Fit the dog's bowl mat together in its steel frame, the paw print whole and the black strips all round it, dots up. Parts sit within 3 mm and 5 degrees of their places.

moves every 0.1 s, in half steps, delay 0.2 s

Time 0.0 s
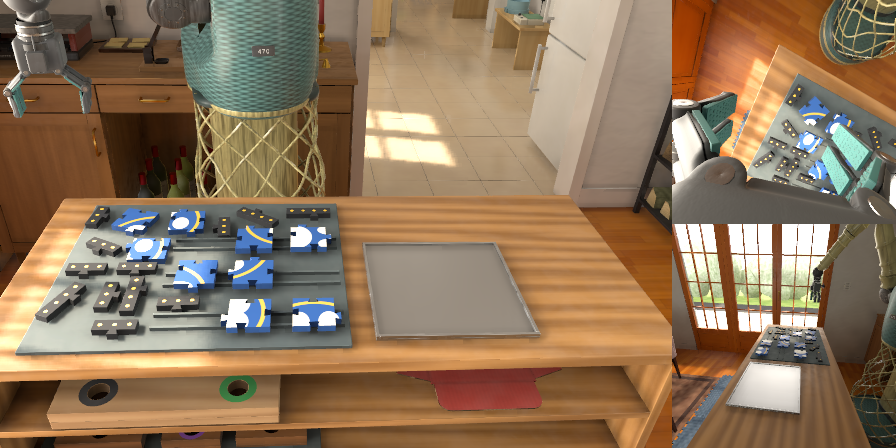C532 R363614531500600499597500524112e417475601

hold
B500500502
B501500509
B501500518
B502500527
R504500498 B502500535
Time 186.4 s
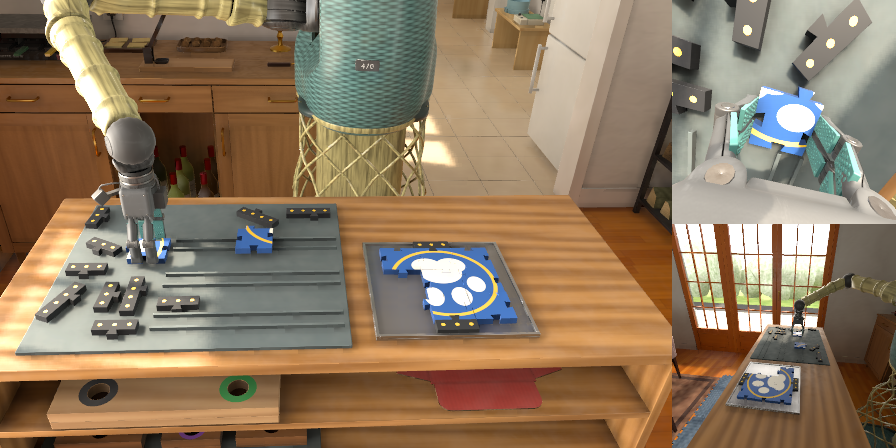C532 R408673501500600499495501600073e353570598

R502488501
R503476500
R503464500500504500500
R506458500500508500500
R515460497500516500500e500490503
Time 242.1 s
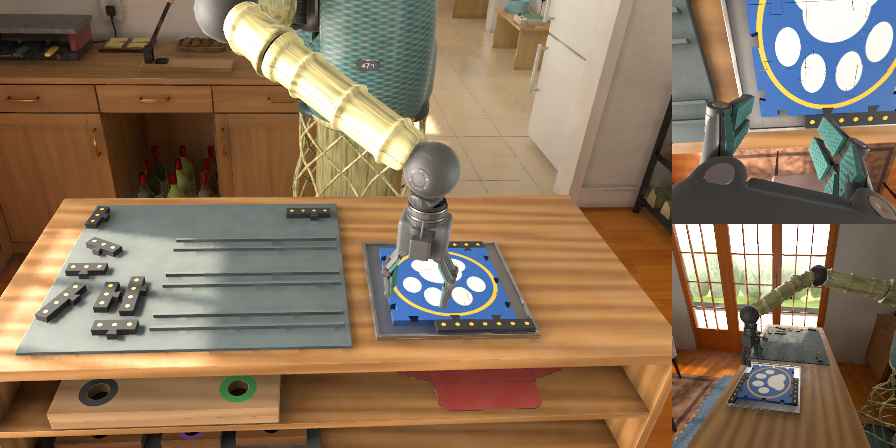C532 R534660453501600498594499466083e445561529

R393498509500524500500e418484525
R397500510500524500500e425486526
R393500509502526501500e424488530
R396498508503524500500e429490531
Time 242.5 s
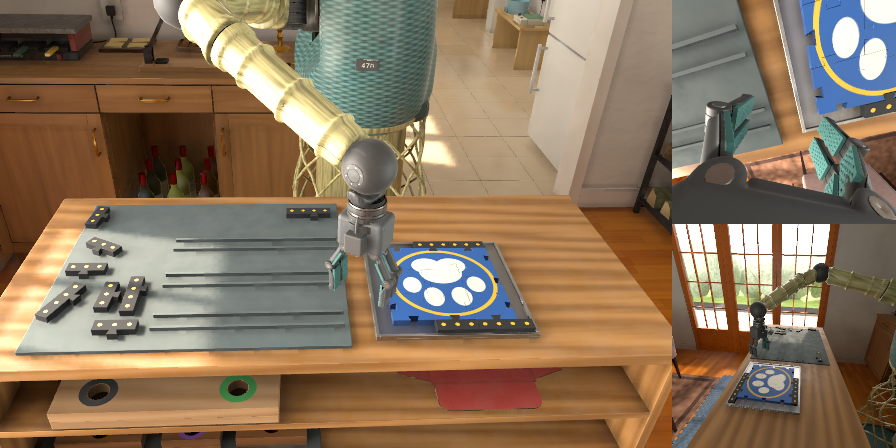C532 R510660455501600498585498448083e427557535

R394500507502524501500e430492533
R393500509500524500500e431490535
R393500509500524500500e432494537
R394500510502526501500e438496536
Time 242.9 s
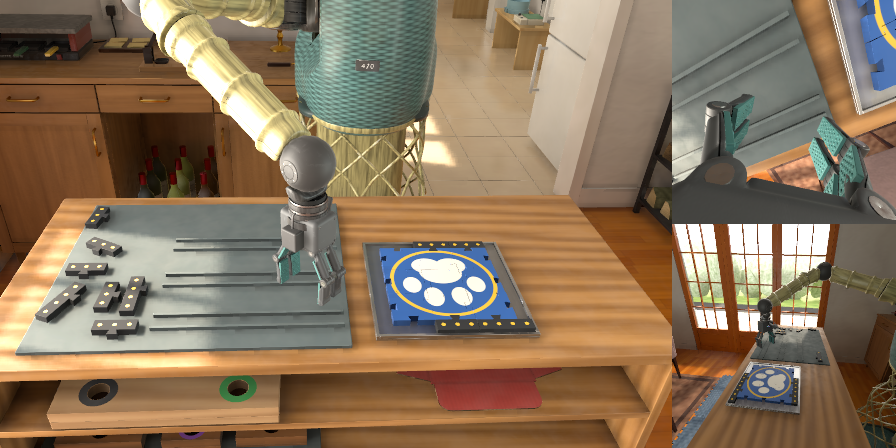C532 R486660457501600499574499433083e411555542

R394500510502526501500e439498538
R396498508500524500500e441498539
R394498507500524500500e444500539
R396500508502524501500e448500540
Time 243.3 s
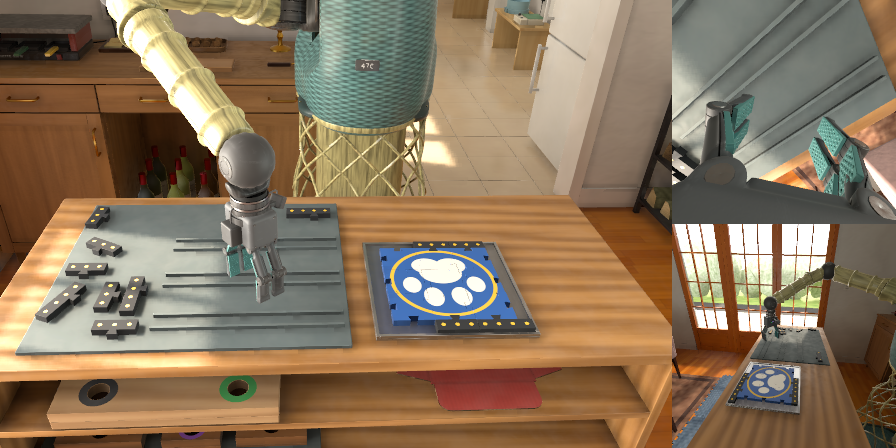C532 R462661459501600499560498420083e397555551

R396502508502524501500e451502539
R396500508500526503500e451506539
R396498508499526502500e454504539
R401498508500524500500e459506536
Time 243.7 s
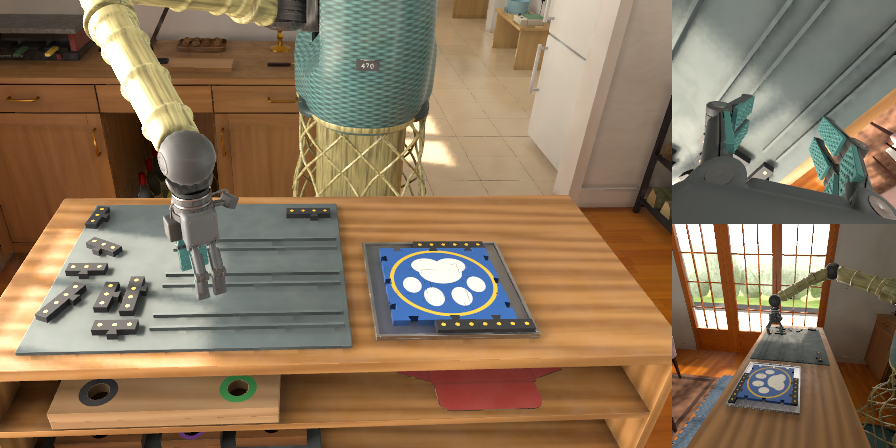C532 R439661461501600499544499410083e385555560

R407500508500524500500e464506533
R415504507502524501500e471506528
R424506506502524501500e475510523
R435512505499524502500
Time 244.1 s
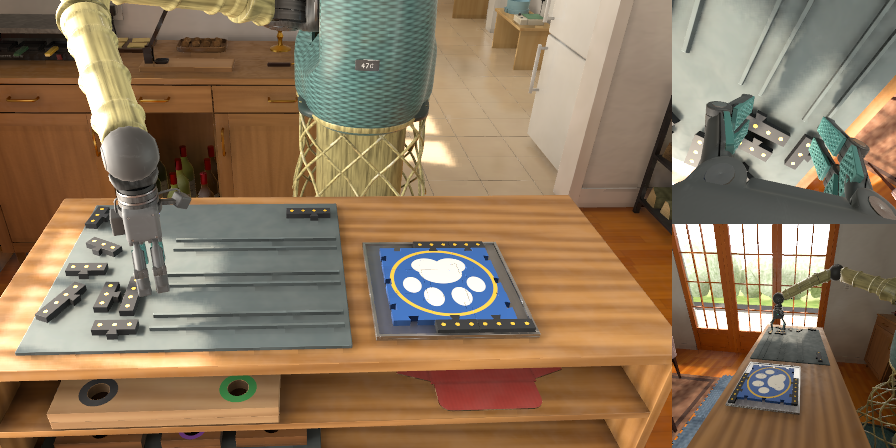C532 R417661462501600499526499403083e377557567

R445520503499524502500
R458522503500522500500
R471522504500518500500
R479516503
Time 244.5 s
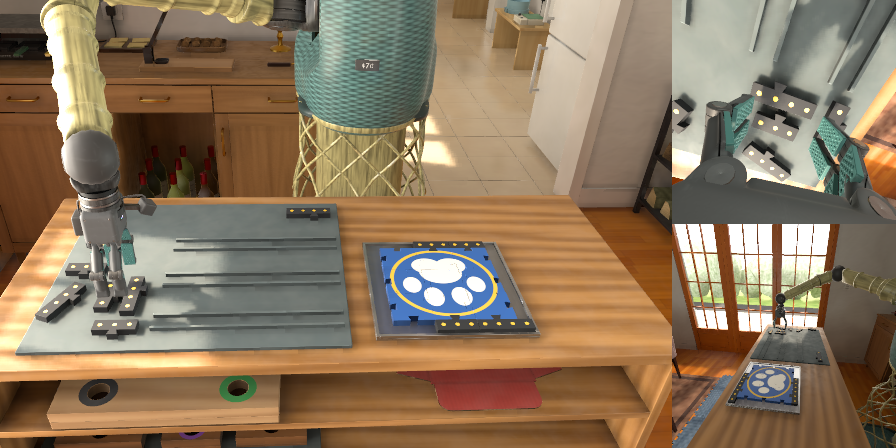C532 R403664463500600499507499400083e373559570

R487510502500504503500
R494504500
R500502500500500500500
hold
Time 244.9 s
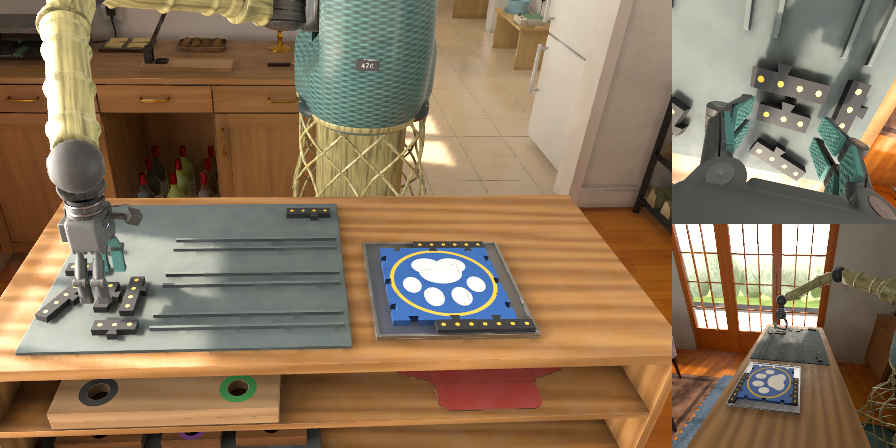C532 R398668464500600499500499400083e373560571

hold
hold
R503498500
hold
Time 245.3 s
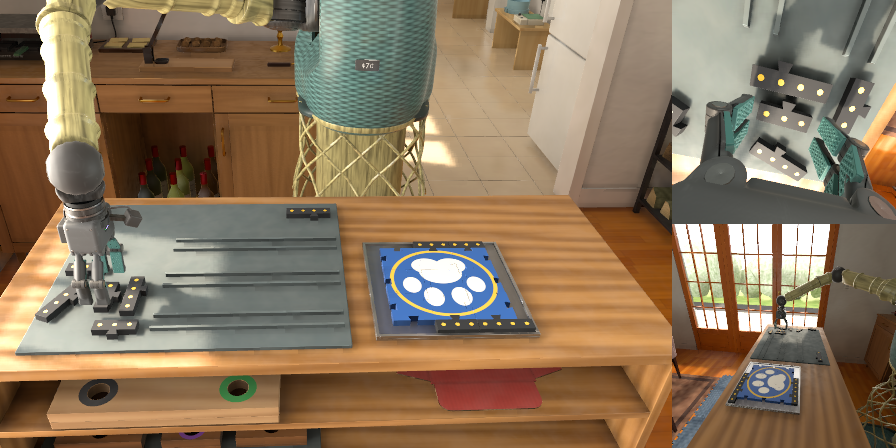C532 R398668464500600499501499400083e373560571

R503498500
hold
hold
R502498501
hold
R502498501
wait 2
R502504501
R502510501e498510499
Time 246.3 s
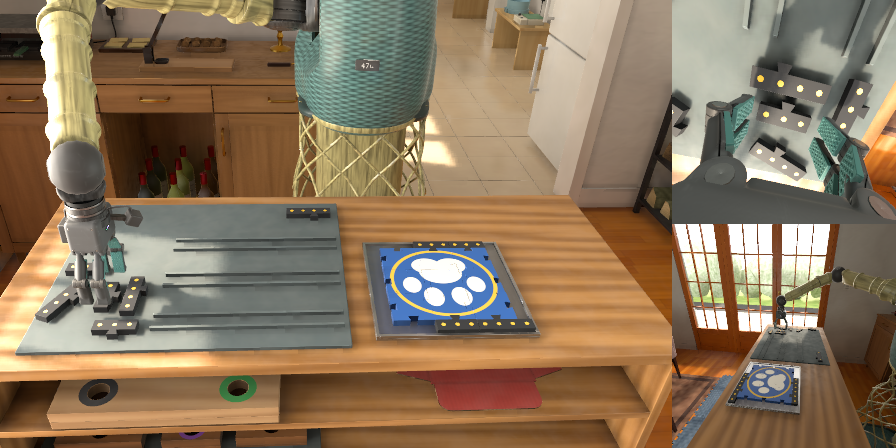C532 R398668464500600499501499400083e373560571

R502514501499502502500e498514496
R500518500
R503516500500500500500
R503512500
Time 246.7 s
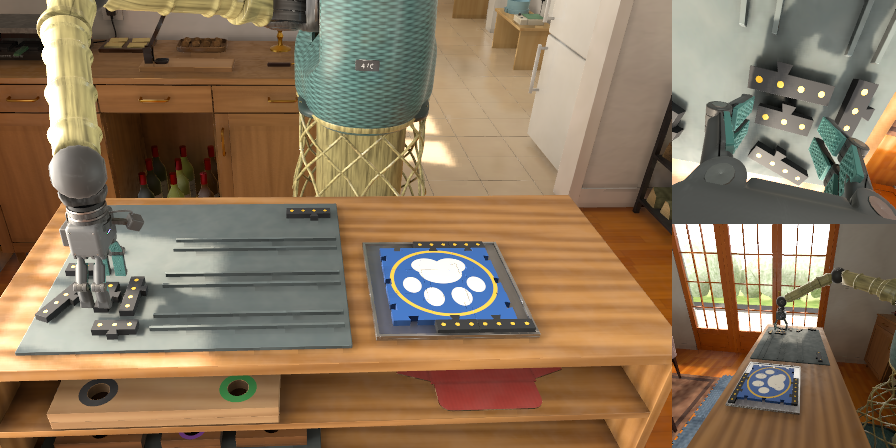C532 R398671464500600498500498400083e373562570

hold
hold
R502498501500500500482
hold
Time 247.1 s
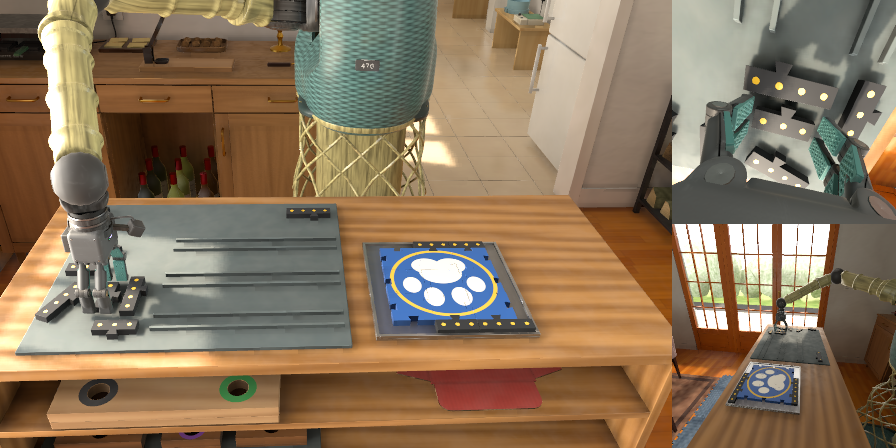C532 R399673464500600499500499400083e373563569

hold
hold
hold
hold
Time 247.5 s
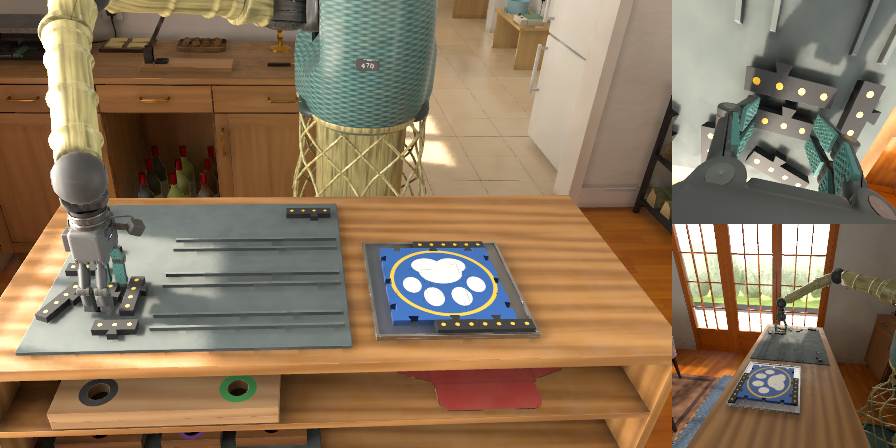C532 R399673464500600499500499400071e373563569

R500490500
R500478500500500500490
R504464501500498500500
R510458501500494500500
R528460498500486500500e504482501
R549468495500478500500e511488491
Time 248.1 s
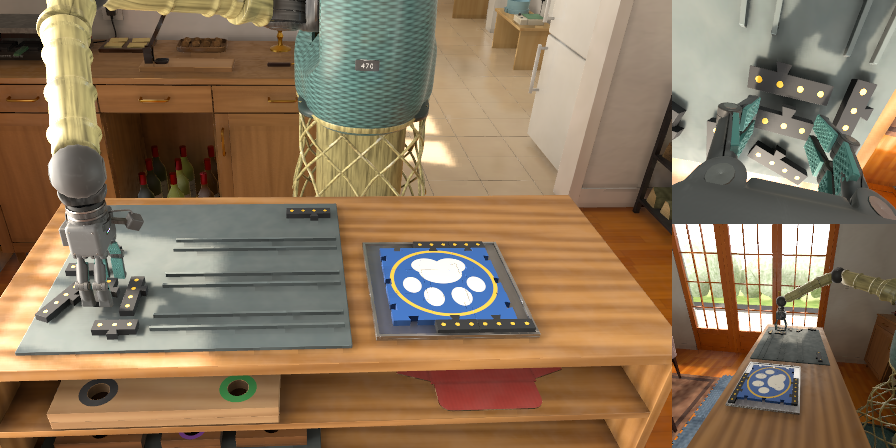C532 R399667464500600499501499400070e373559571

R573476491502472501500e522488480
R594484488500470500500e532490469
R601492489500472500500e536490467
R604496489500470500500e541494461
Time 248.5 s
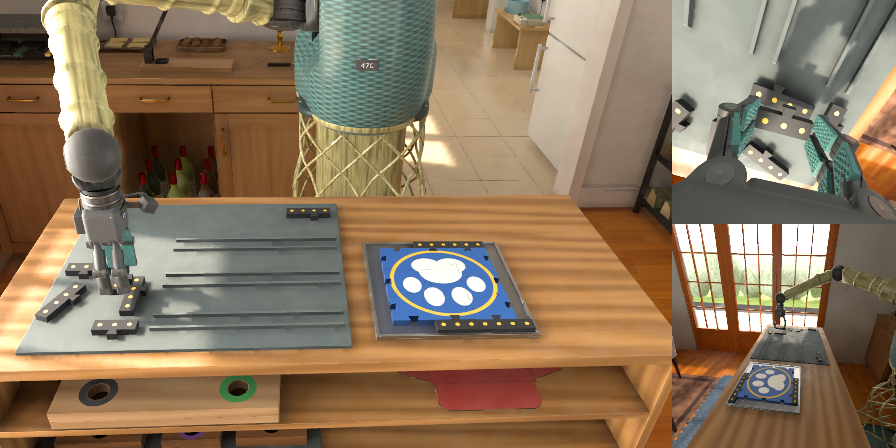C532 R412661462500600499519499402070e377557567

R607498488500470500500e545496459
R608500487500470500500e549496458
R608498487498470499500e549500458
R610498488500468497500e552502457
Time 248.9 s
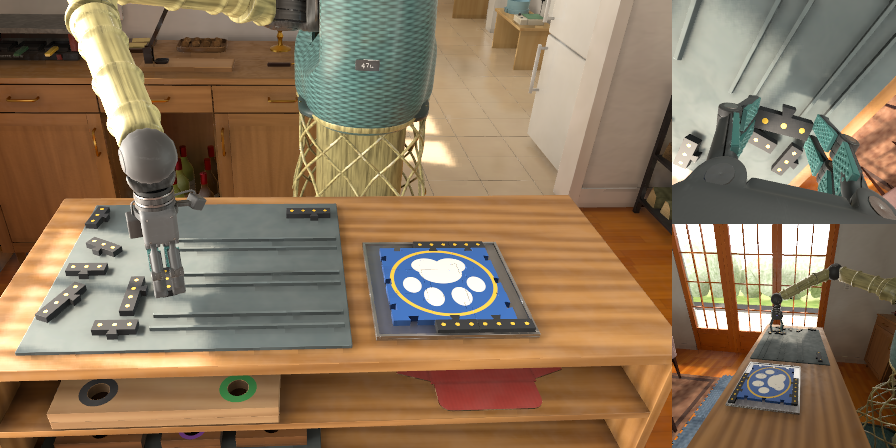C532 R434660460499600499540499409070e387555558

R607500488501470498500e555500460
R605498487500470500500e556506459
R607498486500470500500e559504461
R608498487498470499500e562504461
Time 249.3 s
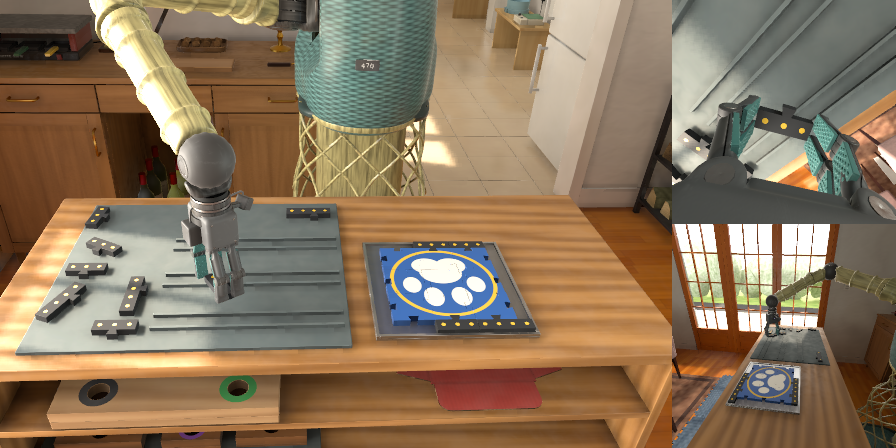C532 R458660457500600499561499421070e400556549

R607500488498470499500e564508462
R607500488500470500500e565512463
R605498487500470500500e569510465
R605498487498468499500e571510466
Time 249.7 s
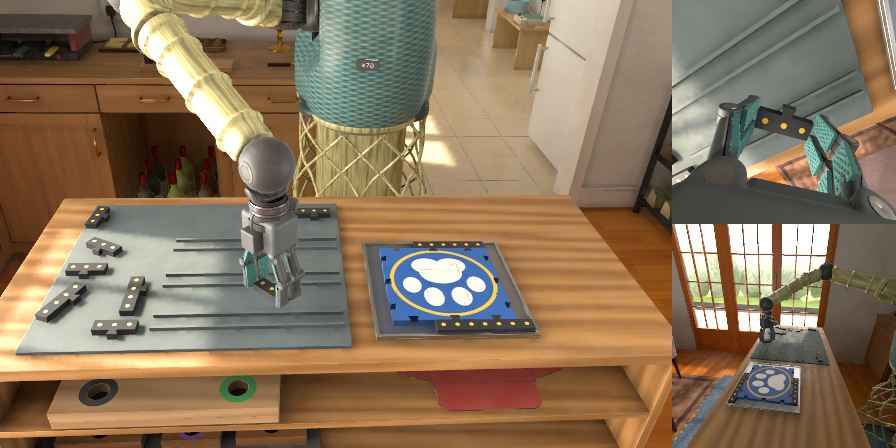C532 R482660454500600499578499437070e414557540

R607500488498468499500e575512467
R607498488498470499500e576514470
R603498487498470499500e572516474
R596500489500470500500e572518477
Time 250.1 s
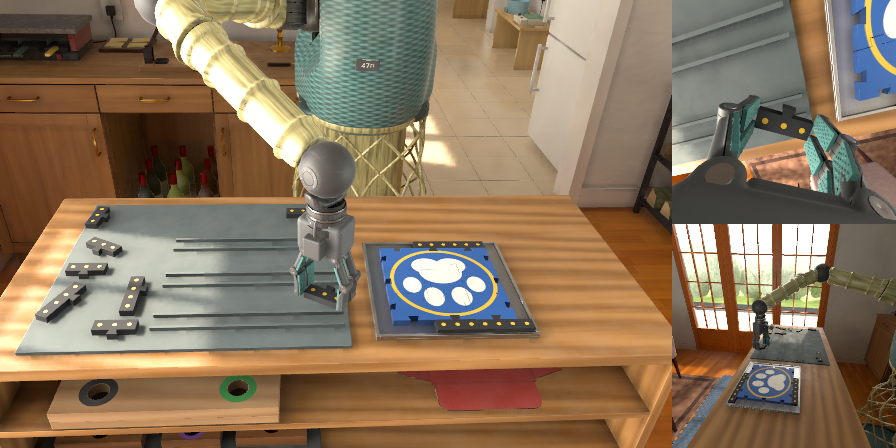C532 R505660451500600499590499457070e431560533

R587502490500470500500e567520480
R577508492498470499500e560520482
R566516493498470499500e551524486
R556522493498470499500e546524489
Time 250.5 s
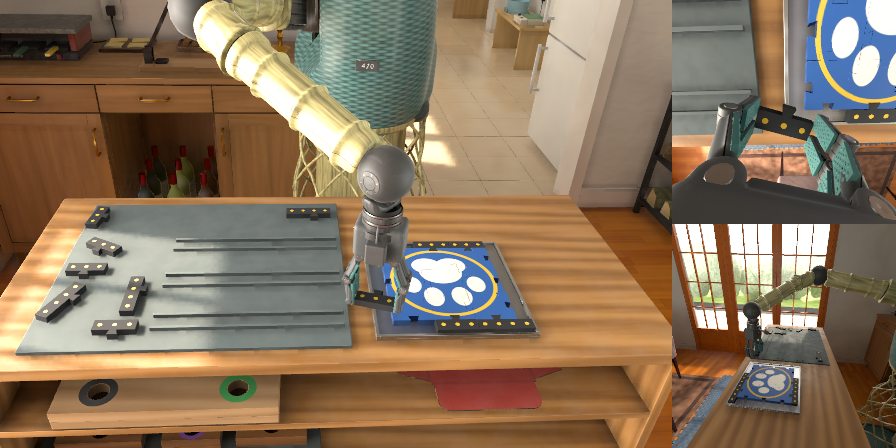C532 R526660449500600499598499479070e446564528

R544526495498474499500e537526490
R532526496500480500500e529524493
R521518497500488500500e520520496
R514512499498494499500
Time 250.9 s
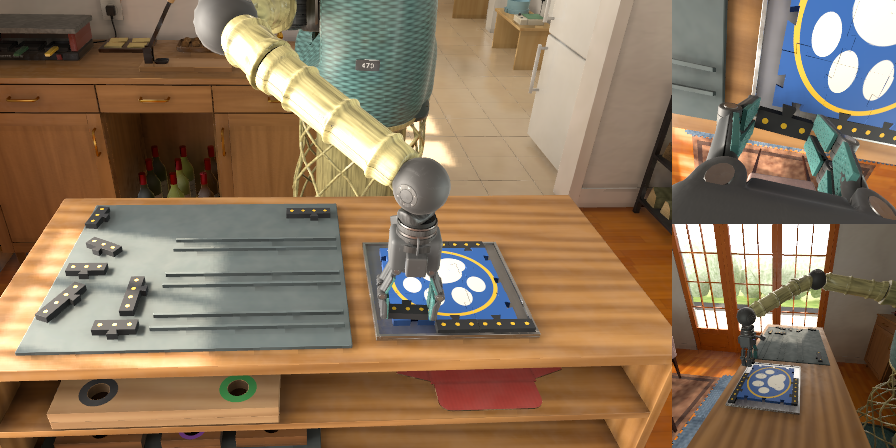C532 R537666447501600499600499500070e455570526

R507508501
R503502500
hold
R502500501
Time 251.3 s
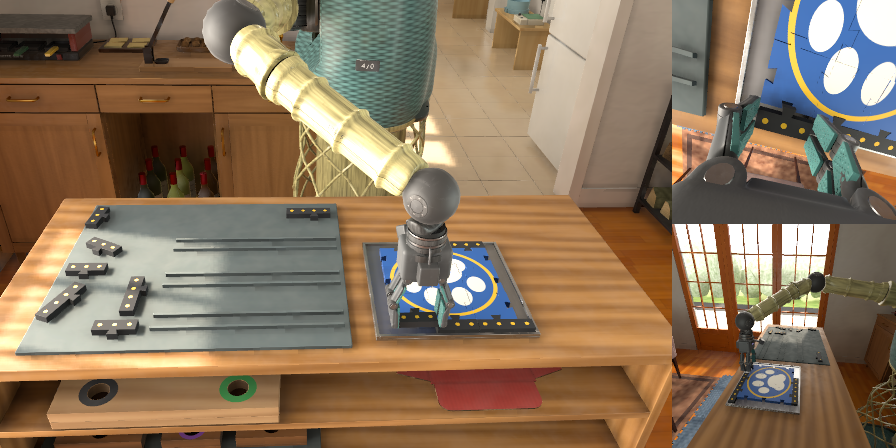C532 R540668447501600499600499504070e456572526

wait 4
R500500500
R498500499
hold
hold
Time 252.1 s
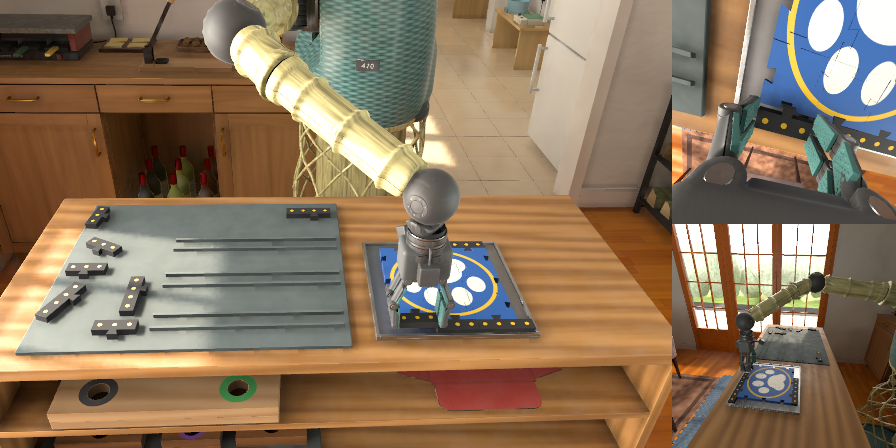C532 R540669447501600499600499504070e456572526

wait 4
R500502503499500502500
R499504504497500503500
R500504503
R502504501
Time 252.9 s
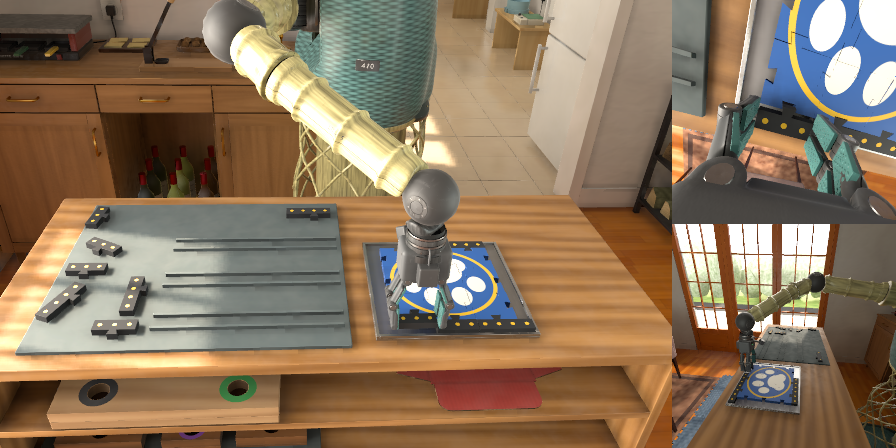C532 R539669447500600498600500504070e456571526

R500506500
R499506502
R500506503
R502506501
